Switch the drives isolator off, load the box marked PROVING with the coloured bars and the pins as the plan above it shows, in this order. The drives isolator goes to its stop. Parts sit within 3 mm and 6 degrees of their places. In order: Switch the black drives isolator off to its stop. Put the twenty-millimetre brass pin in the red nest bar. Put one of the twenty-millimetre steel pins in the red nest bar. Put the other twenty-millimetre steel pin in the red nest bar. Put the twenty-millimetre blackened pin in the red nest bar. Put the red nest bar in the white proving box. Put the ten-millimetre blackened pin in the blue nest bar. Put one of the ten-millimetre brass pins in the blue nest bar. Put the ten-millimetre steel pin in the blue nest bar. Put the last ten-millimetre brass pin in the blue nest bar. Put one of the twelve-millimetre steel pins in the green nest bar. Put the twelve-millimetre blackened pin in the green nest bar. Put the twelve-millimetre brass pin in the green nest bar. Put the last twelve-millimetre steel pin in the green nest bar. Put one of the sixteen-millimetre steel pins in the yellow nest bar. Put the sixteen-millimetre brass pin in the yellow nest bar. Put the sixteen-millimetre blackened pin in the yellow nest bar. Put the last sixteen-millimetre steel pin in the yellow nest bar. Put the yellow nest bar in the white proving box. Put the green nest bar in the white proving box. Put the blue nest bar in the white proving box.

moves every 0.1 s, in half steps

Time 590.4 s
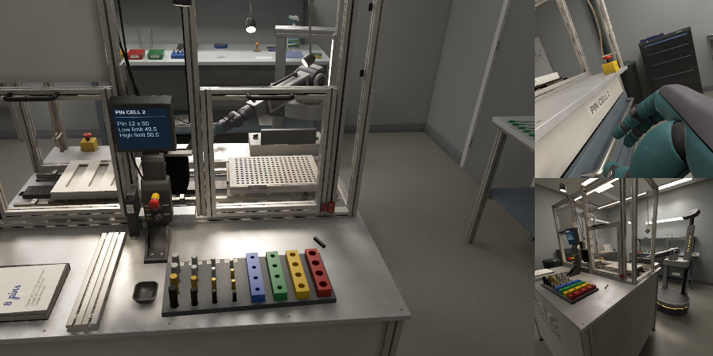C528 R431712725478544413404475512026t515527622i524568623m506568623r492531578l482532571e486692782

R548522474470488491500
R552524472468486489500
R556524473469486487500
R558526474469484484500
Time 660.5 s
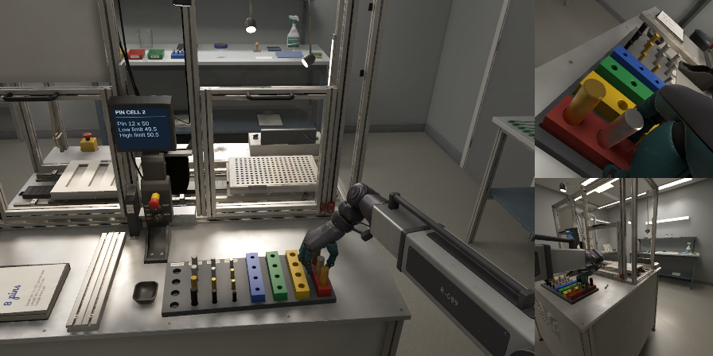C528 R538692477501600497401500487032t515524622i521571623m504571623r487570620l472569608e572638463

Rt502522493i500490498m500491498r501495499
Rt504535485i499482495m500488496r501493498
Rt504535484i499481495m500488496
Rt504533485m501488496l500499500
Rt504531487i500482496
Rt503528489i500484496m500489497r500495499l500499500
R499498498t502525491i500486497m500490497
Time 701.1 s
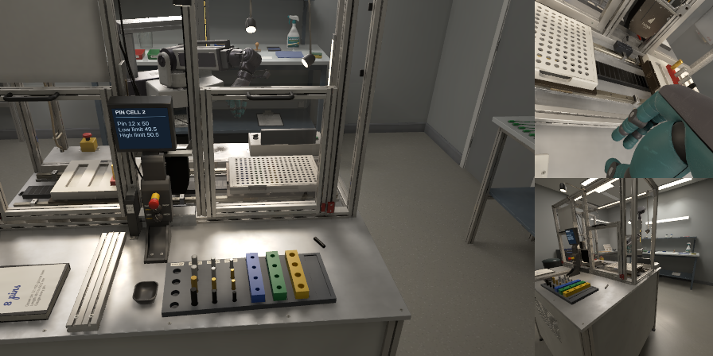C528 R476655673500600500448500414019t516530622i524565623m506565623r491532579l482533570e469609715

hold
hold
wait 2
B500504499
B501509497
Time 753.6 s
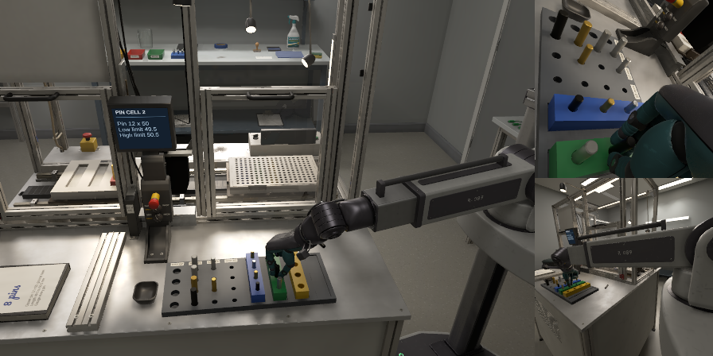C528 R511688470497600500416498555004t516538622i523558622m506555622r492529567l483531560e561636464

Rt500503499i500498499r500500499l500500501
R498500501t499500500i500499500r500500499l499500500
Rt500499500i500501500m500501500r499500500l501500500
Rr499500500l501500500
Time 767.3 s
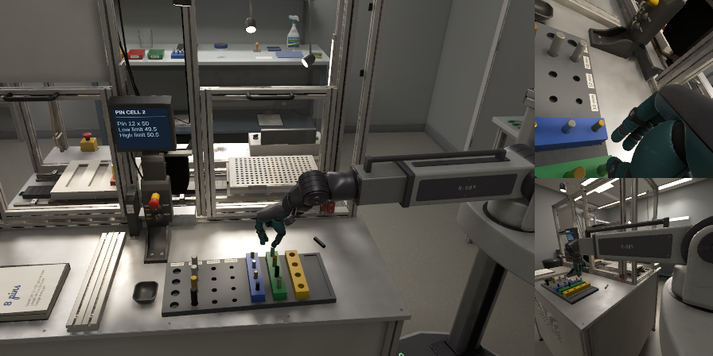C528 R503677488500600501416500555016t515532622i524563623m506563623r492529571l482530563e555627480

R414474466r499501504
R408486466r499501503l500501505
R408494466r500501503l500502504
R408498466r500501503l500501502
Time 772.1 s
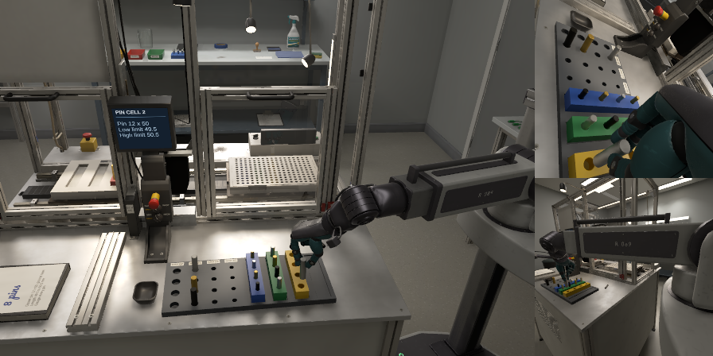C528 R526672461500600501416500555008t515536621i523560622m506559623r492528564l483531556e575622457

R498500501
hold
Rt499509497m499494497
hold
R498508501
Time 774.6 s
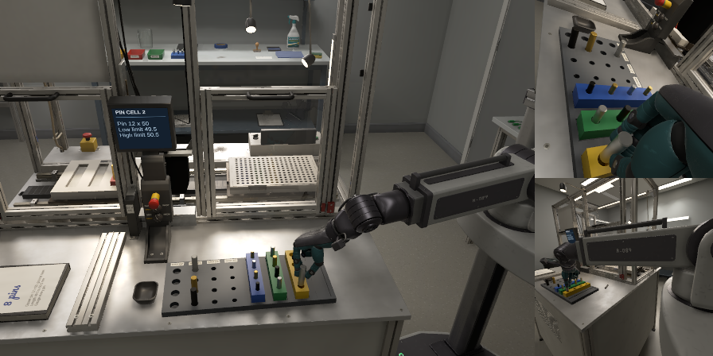C528 R527681461490598486416499555003t513538622i525561623m506552620r492528564l483531556e580631464

hold
R498502501498500494500
R497506503497498490500
R495508504
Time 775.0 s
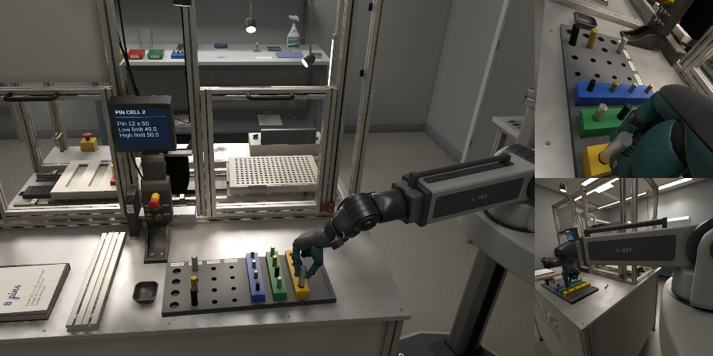C528 R527681461493599485416502555003t513538622i525561623m506552620r492528564l483531556e579630465

R496512501
R497516500t506510497m500499500
R500518500
R500518500
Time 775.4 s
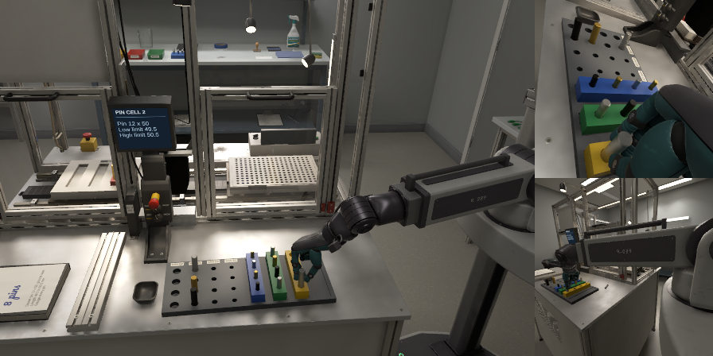C528 R527685462494599484416504554004t514537622i525561623m506551620r492528564l483531556e578632465

R498516501
R498510501
hold
hold
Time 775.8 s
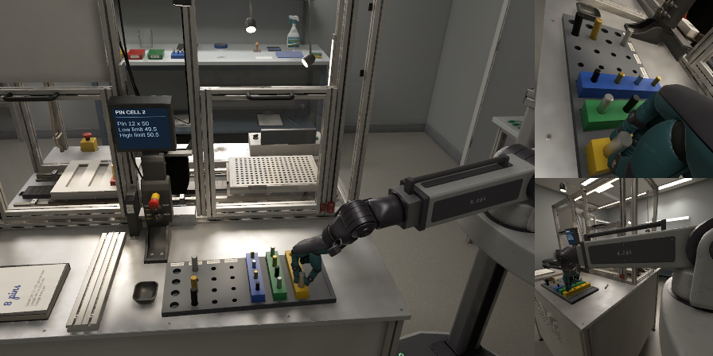C528 R527687462494599484416504554004t515537622i525561623m506551620r492528564l483531556e578634465

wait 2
Rt503508497i498494499
R497500500t501503499i499498500r500500499
R497498500t500499500i500501500r500500501
Rm500501500r499500500
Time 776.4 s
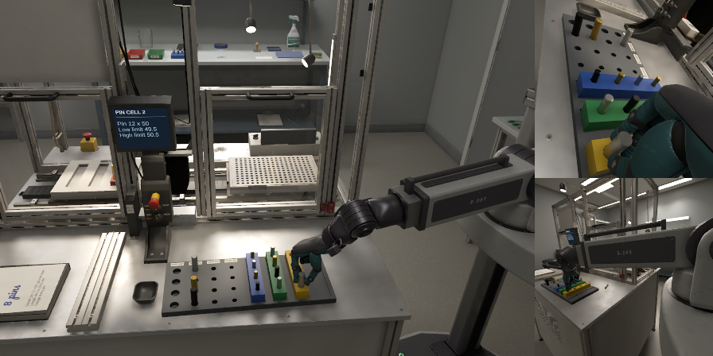C528 R527687462494599484416504554005t514536622i524562623m506551620r492528564l483531556e578634465

Rt500499500i500501500m500502500r500500499
R498494501m500502500r500500499
R498474501t501497499i500503500m500504500r501500500
R494454499t501498499i500501500r500500501l500500501
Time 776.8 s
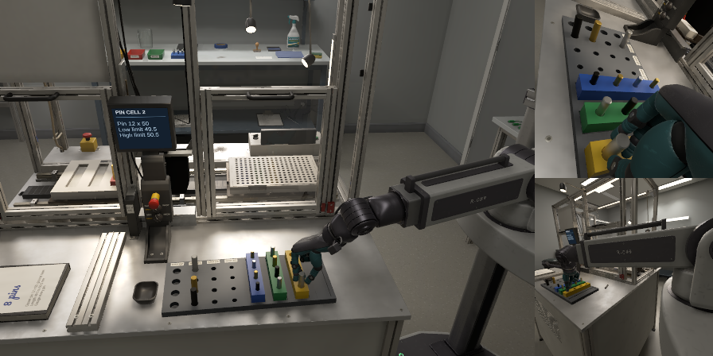C528 R527684462494599484416504554009t515534622i524564623m506553620r492528565l483531556e578632465

R470446498502500499500t500496500i500504500m500507501r500500503l500500502
R439446498503500497500t500496500i500502500m500508502l500499506
R413464498506500498500i499501500m500507502r499502506l500500510
R398484497507500497500t500499500i499499500m500505501r499502506l500500505
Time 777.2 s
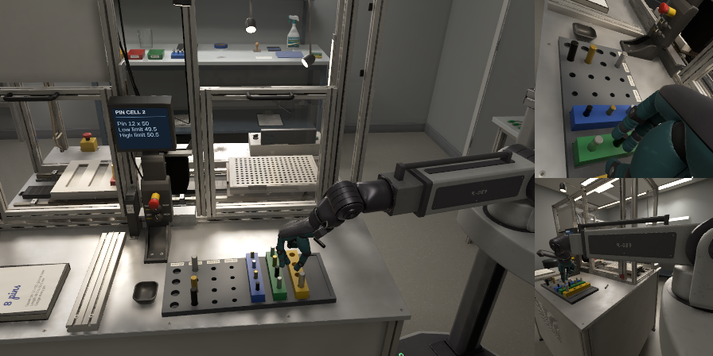C528 R518674461495599486416504554018t515530622i524567623m506561622r492528568l483531560e567623463

R392494497507500497500r499501505l500500505
R392498497507500499500i500499500r500501504l500500504
R392502497507500499500r500501503l500500504
R394506495507500499500r500501503
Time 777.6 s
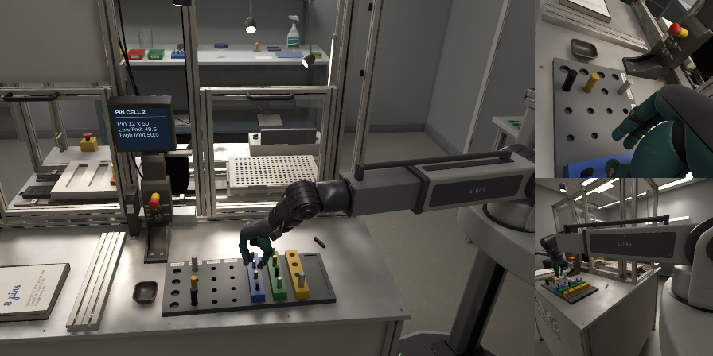C528 R492673461498600492416503554020t515530622i524565623m506565622r492531576l482531568e542622460

R394508495507500499500l500501502
R393512498507500499500
R393516498507500499500l500501502
R401522498506500501500
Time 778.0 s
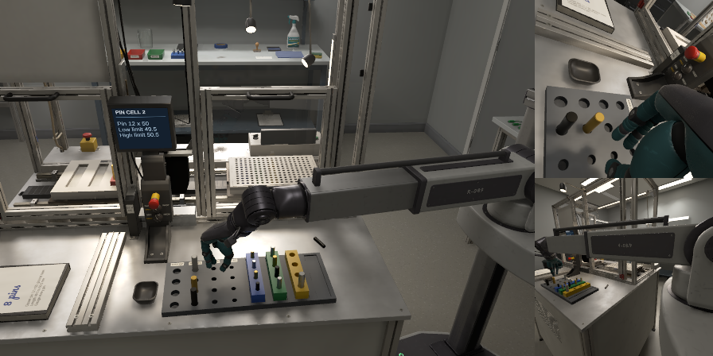C528 R469675461500600497416502554020t515530622i524565623m506565622r492531578l482532569e518624456

R423530497506500501500
R452532498l500501501
R476522499
hold
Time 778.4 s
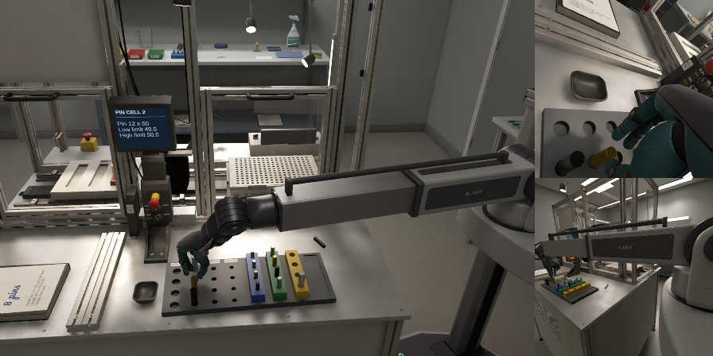C528 R457681461501600500416501554020t515530622i524565623m506565622r492531578l482532570e506629454

hold
hold
R500512500
R500524500t500502500i500498500
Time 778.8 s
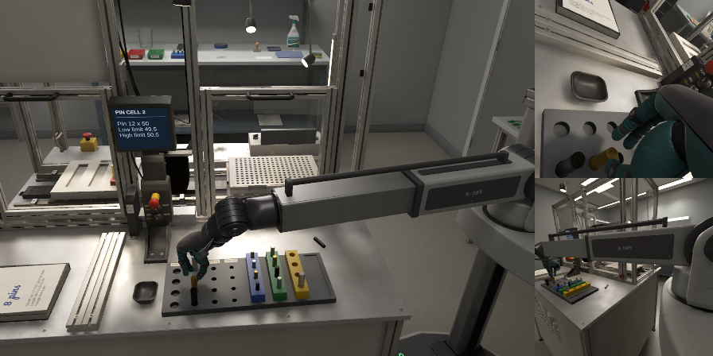C528 R457682461500600500416500554020t515530622i524565623m506565622r492531578l482532570e507630454

R500530500t500505500i500494499m501496500
R500528500
R500518500t500504500i500496499m500496500
Rt500504500m500496501
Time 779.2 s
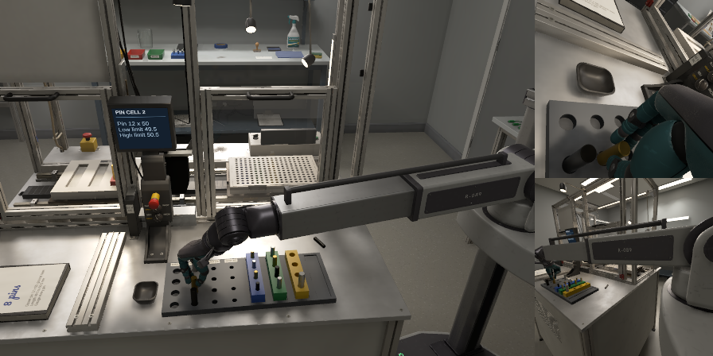C528 R457687461500600500416500554011t515534622i524560622m507561623r492531578l482532570e507635454

R500502503t500501499i500503500m499500500
Rt501505497i499500500m500498498r500499498l501500499
Rt501509496i499497499m500496497r500499496l501499496
Rt500504499i500499500m500497499l502499496
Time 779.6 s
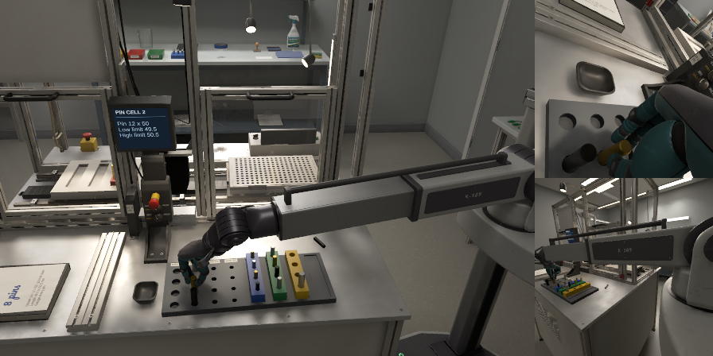C528 R457688461500600500416500554009t515536621i523561622m506561622r492531577l482532569e507635455

Rt500504499i500498500m500497499r500499496l501499496
Rt500505499r500499496l501499496
R500496500i499497499r500499496l501499496
R500482500t500506498m500496498r500499496l501500496
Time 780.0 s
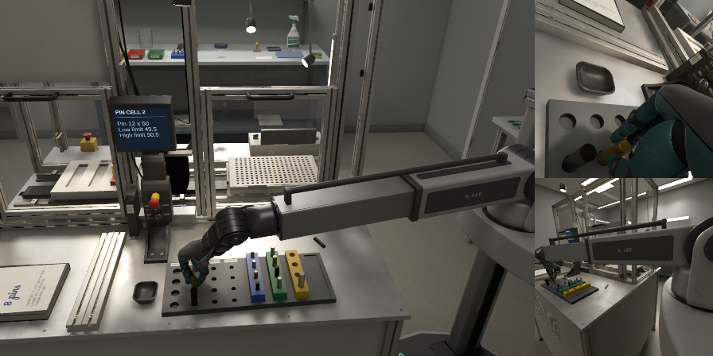C528 R458688461500600500416500554009t515536621i524561623m506561622r492530573l483531564e507635455

R503466500r500499496l501500497
R524448504m500496499r500499496l501500497
R547440508t500507498i500497500r500499496l500500498
R574446512t500508497i500496499m499495498r500500496l500500498
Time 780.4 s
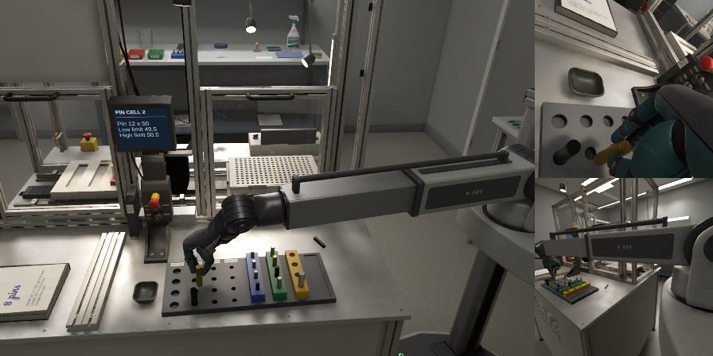C528 R463678461500600500416500554009t515536621i523561622m507561623r492528568l484530559e512626455

R591458517t500509497i499495499m499494498r500500496
R599470518m500493497
R602476518r500500497l500501499
R605482519
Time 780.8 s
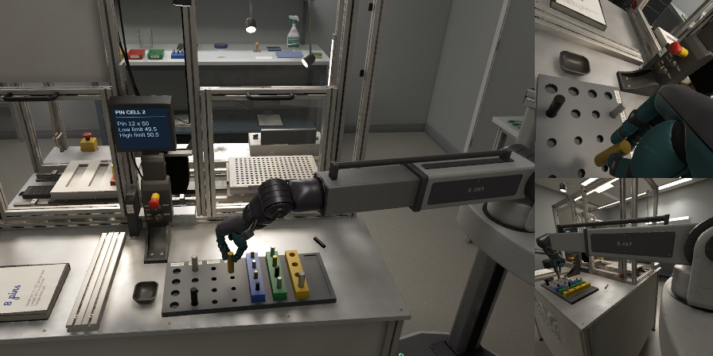C528 R484670465499600500416500554008t515537621i523560622m506560622r492528565l483531557e533620459

R603486520
R603490520
R605494519
R605502519
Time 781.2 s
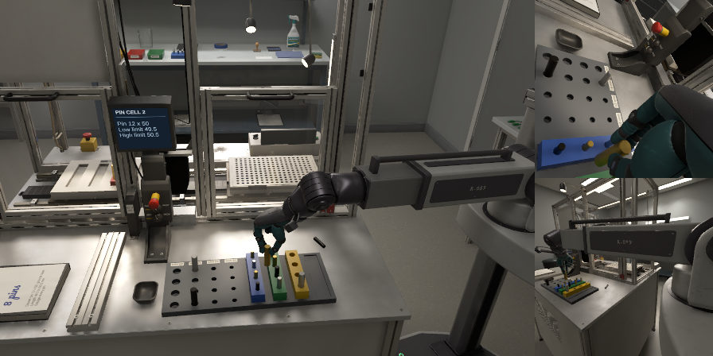C528 R504668468499600500416500554008t515536621i523560622m507560622r492528564l483531556e556618463

R599508518
R575518514
R549526510
R522518505
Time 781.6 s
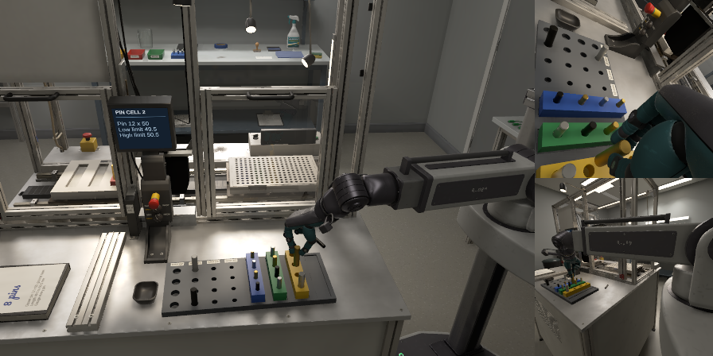C528 R524671471500600500416500554008t515536621i523560622m507560622r492528564l483531556e573621466

R506506501
hold
R498500501
R498502501
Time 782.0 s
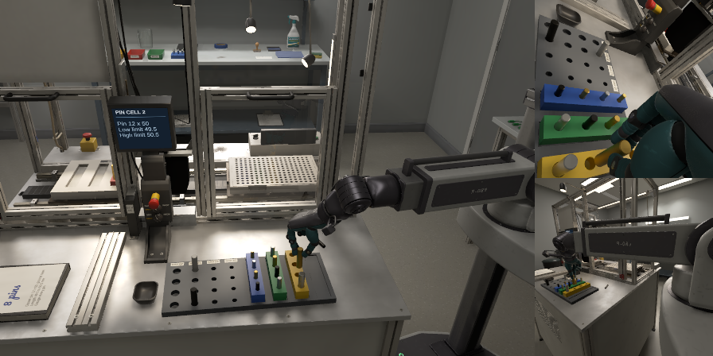C528 R525672471500600500416500554008t515536621i523560622m507560622r492528564l483531556e574622466

R496514501502500499500
R493526498
R494528499
R498526501
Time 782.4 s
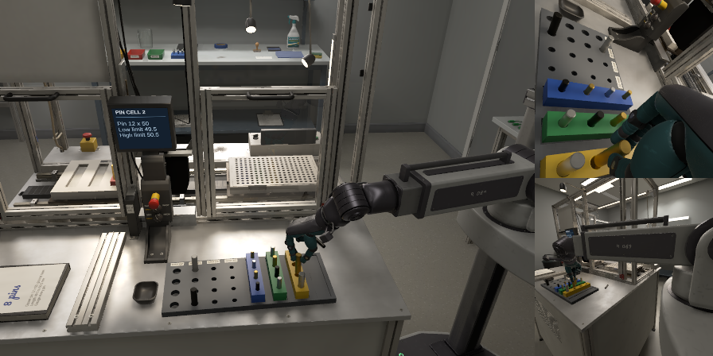C528 R524677471501600501416500554008t515536621i523560622m507560622r492528564l483531556e573625465

R500524500
R500520500
R498522501
R500524503
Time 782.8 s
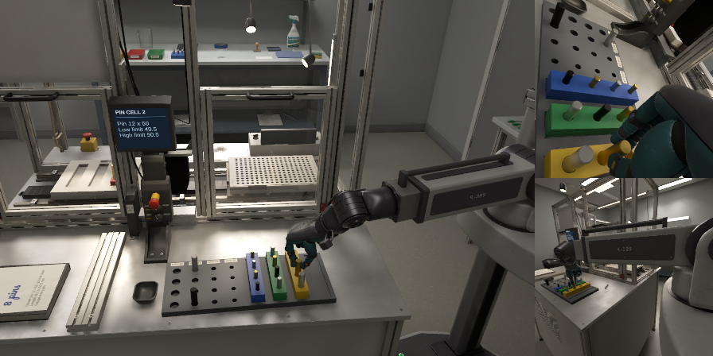C528 R525682471501600501416500554008t515536621i523560622m507560622r492528564l483531556e573629465

R500516500
hold
R498502501
hold
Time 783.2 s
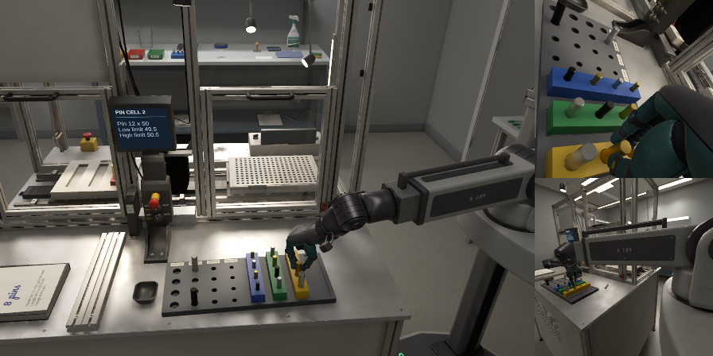C528 R525683471500600501416500554008t515536621i523560622m507560622r492528564l483531556e573631466

Rt499506498i500497499m499496498
R498502501500502500500t500502500i500499500m500499500
R498500501t500499500i500501500m500501500r500500499
Rr500500499
Ri500501500m500501500r499500500
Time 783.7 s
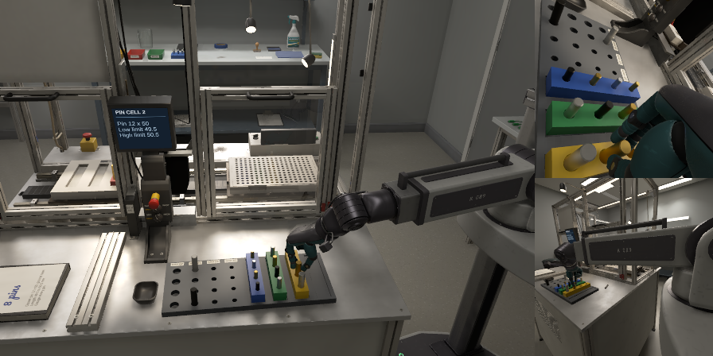C528 R525683471500600501416500555011t515535622i524561623m506561622r492528564l483531556e573631465

Rt500499500i500501500m500501500r499500500
R497494500t500497500i500504500m500504500r500500501l500500501
R497476500t500494500i500506500m500505500r500500503l500499504
R490460498t500498500i500502500m500501500r500501505l500500504
R462458487t500499500i500501500m500500501r500501505l500500506
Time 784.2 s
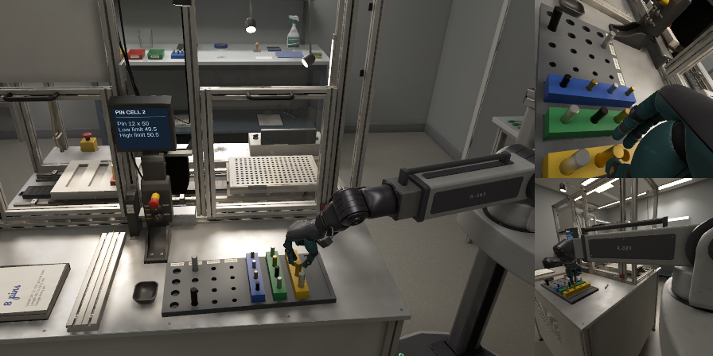C528 R524678471500600501416500555020t515530622i524566623m506565622r492528568l483531559e573627465

R427466476i500499500l500501509
R408480471t500499500r500502505
R401490469r499502505l500502504
R401496469r499501503l500501502
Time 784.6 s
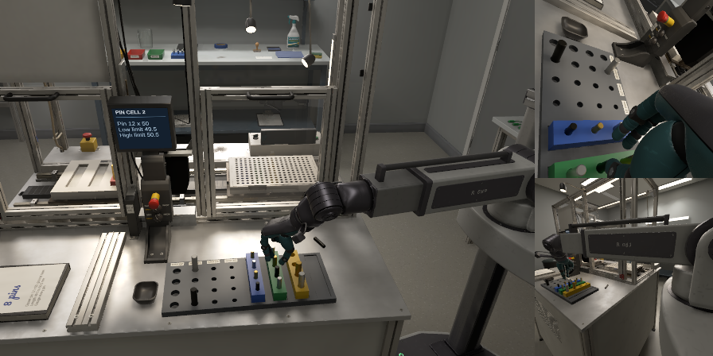C528 R509673466501600501416500555019t515530622i524565623m506565623r492530574l482531567e555623459

R404500469r500501503l500501502
R404504469
R403506468l500500502
R403508468l500500502
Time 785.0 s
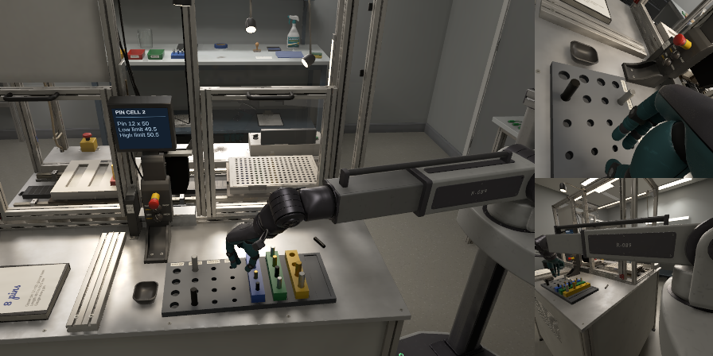C528 R485673458501600501416501555020t515530622i524565623m506565623r492532578l482533569e533623453

R404512469
R405516471
R411522472
R431528478
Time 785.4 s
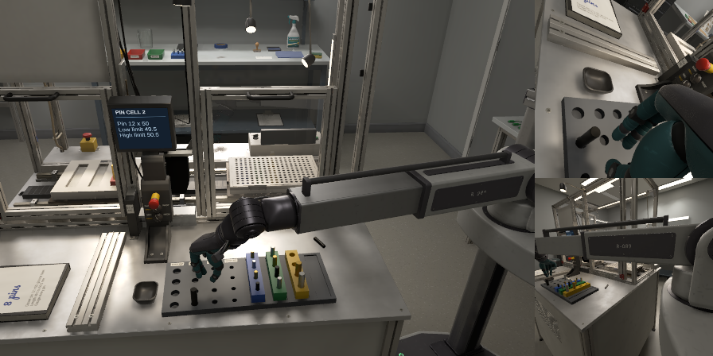C528 R464677452501600501417501555020t515530622i524565623m506565623r492532578l482532570e513625447

R457530488
R481520495
hold
hold
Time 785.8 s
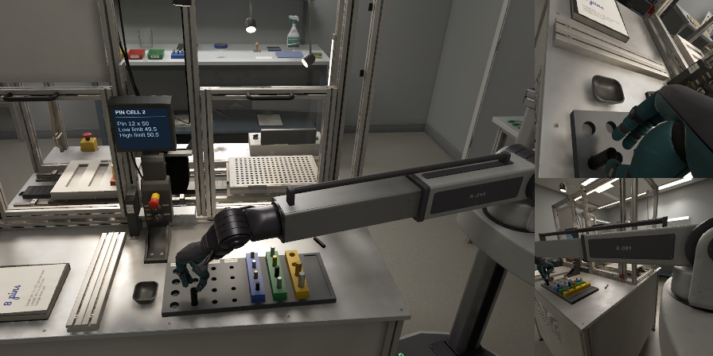C528 R459681450501600501416500555020t515530622i524565623m506565623r492532578l482532570e507629445

hold
R500514500
R498526501t500501500m500497499
R498530501t500504500i500496500m500494499
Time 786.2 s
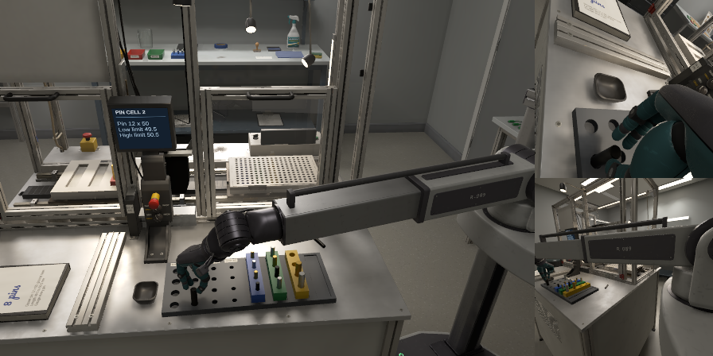C528 R459684450500600501416500555019t515530622i524565623m506564623r492532578l482532570e508632445

R498528501m500494500
R500516500t500504500i500496499m500495500
R500506500t500504500i500496499m500495500
Rt500499501m500499500
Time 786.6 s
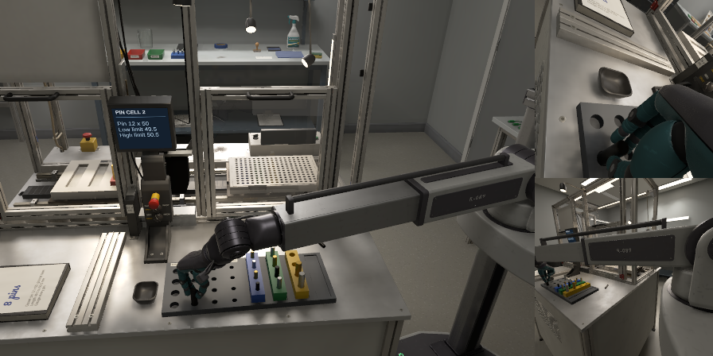C528 R459688450500600501416500555010t515534622i524560622m506558623r492532578l482532570e507635445

Rt500501500i500504501m500499500
Rt501506498i499502501m500497499r500499499l501500500
Rt501511496i499499500m499495498r500499496l501499497
Rt501508497l502499496
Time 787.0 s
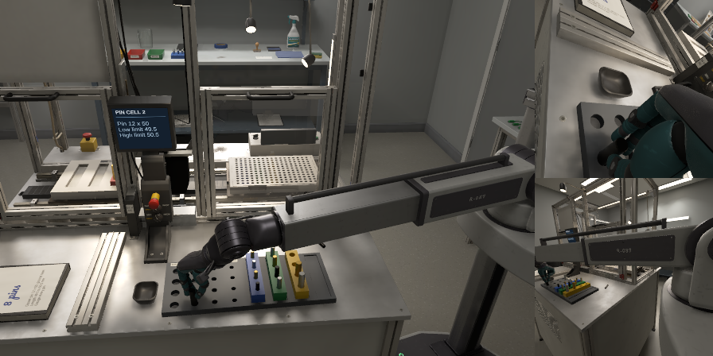C528 R459688450500600501416500555008t515536621i523563623m506556623r492531577l482532569e507635445

Rt500504498m500497498r500499496
R500500503t500505498i500496499r500499496l501499496
R503500503m500499499r500499496l501499496
R504496505t500507498i499495499m500498500r500499496l501499496
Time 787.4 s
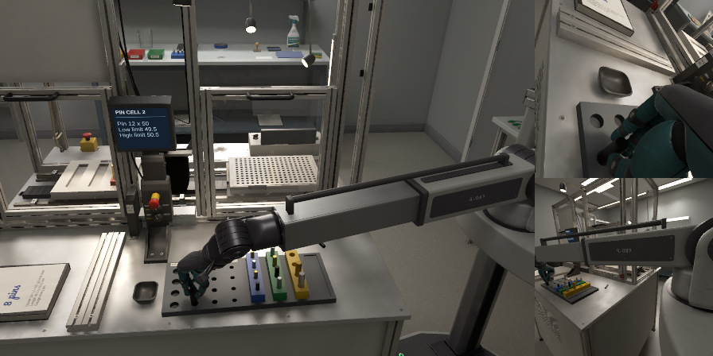C528 R459688450500600501416500555007t515536621i524562623m506555622r492530572l483531564e508635445

R503480503m500497499r500499496l501500496
R507464505r500499496
R528454516t500507498i499494499r500499496l500500498
R557452529t500508497m500497499r500499496l500500498
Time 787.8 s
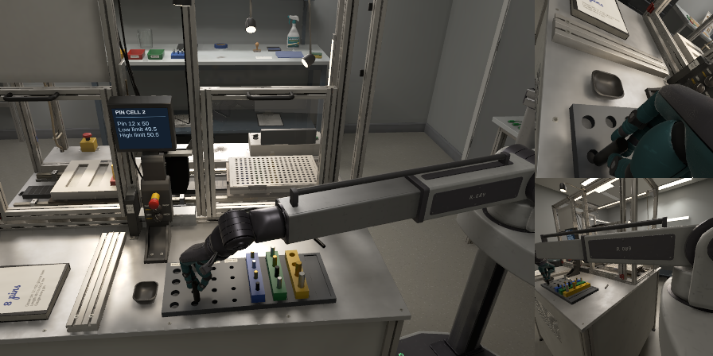C528 R460683451500600501416500555007t515536621i523562623m506555622r492529568l483530560e511630447

R578458540t500510497m500496499r500500496
R588466545t501511496i499494499l501501499
R592474547r499500497
R594476547t501512496i499493498m499496498r499500497
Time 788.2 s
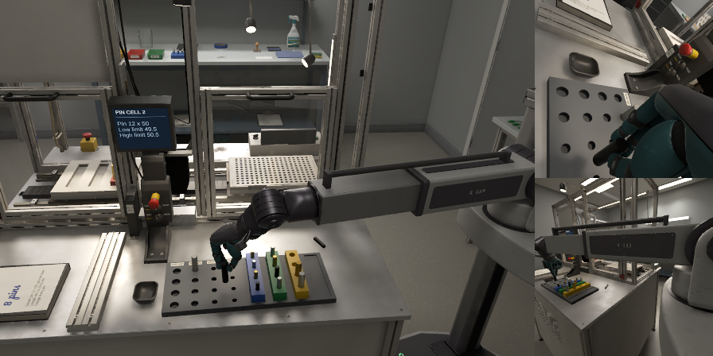C528 R480674461500600500416500555006t515536621i523561623m507554623r492529565l483531557e530623455

R594478547
R594482547
R593488549
R594490550t501510497i498490498m500498500
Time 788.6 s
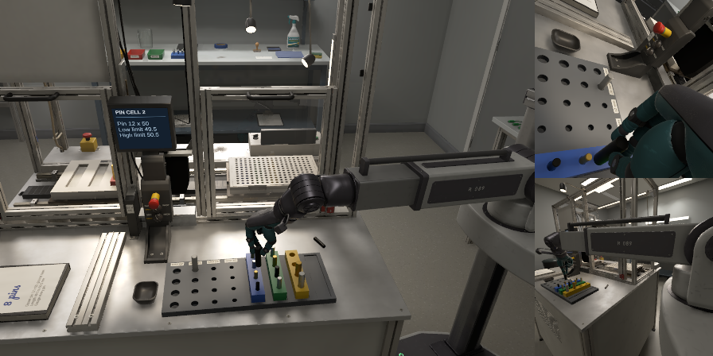C528 R501670471500600500416499555004t515538621i524563623m506552622r492528564l483531557e551620464

R596494549
R592500547
R571512538
R548520525
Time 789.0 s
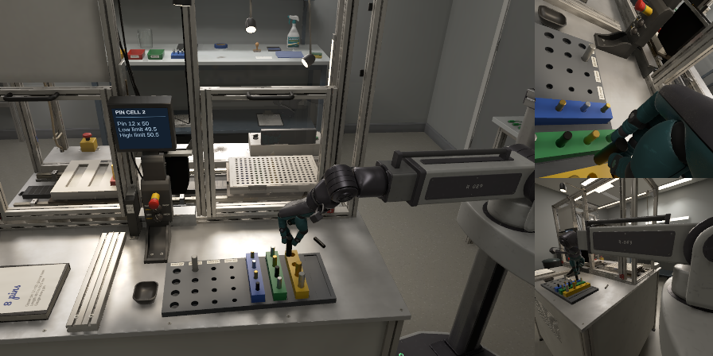C528 R521670480500600500416500555004t515537622i523562623m506551622r492528564l483531557e570620473

R523516512
hold
hold
Rt501511495i499492498m501500500
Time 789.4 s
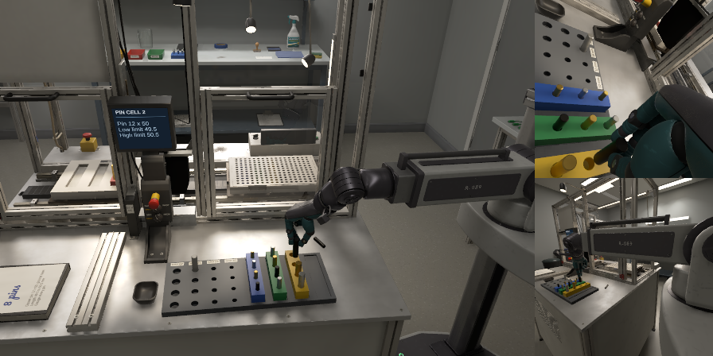C528 R524672482500600501416500555004t515537622i523562623m506551622r492528564l483531557e573622474

hold
hold
R499514498
R500526497
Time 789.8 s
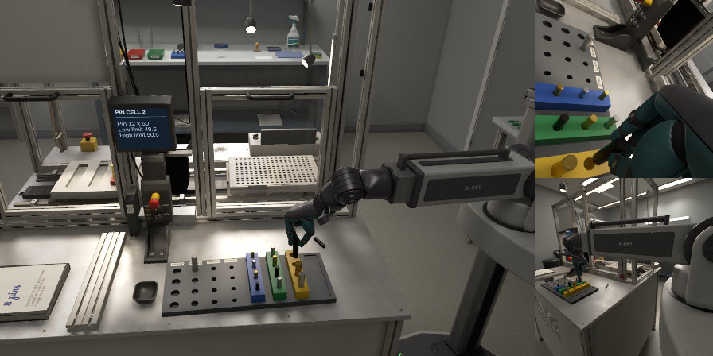C528 R524673481500600501416500555004t515537621i524562623m507552622r492528564l483531557e573623474

R500530497
R500526500
R498522501
R498520501
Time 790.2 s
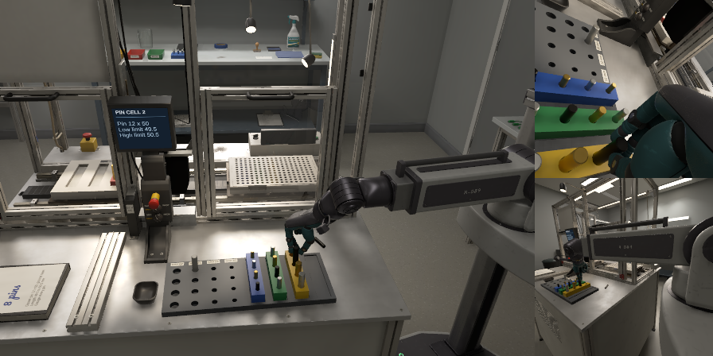C528 R524679481500600501416500555004t515537621i524562623m507552622r492528564l483531557e573627474

R498522504
R499530506
R498522504t504509497i498491498m500501500
Rt505508497i498492498m499497498
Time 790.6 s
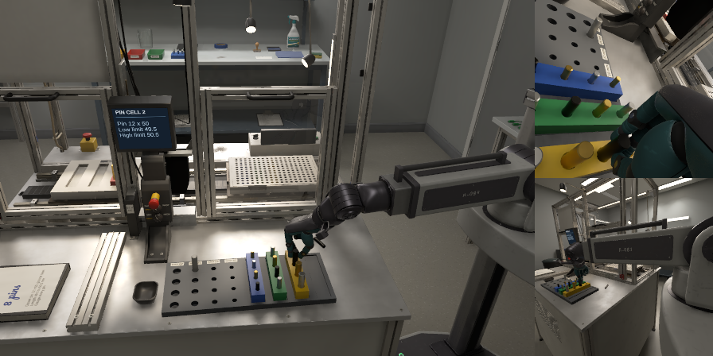C528 R524683482500600501416500555003t512539621i524561623m507552622r492528564l483531557e573631474

hold
hold
R500502503
R500504503
